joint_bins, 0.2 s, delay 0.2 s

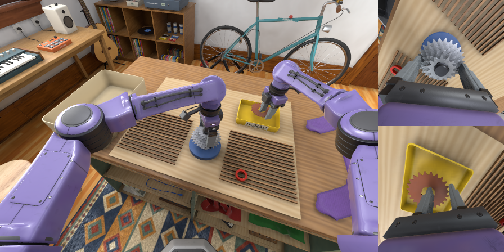R joints 98 30 59 42 -37 -93 -69, 663 -357 888, 0 0 -100, -97 -23 0, 39. L joints 92 2 87 70 -53 -106 22, 517 -69 925, 0 0 -100, 98 19 0, 94. Torso joints 714. Base. Head 0 50. Camera 128 0 1432, 64 0 -77, 0 -100 0

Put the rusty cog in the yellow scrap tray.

122 125 127 123 127 135 123 79 130 129 129 129 131 127 129 255 128 128 128 128 128 128
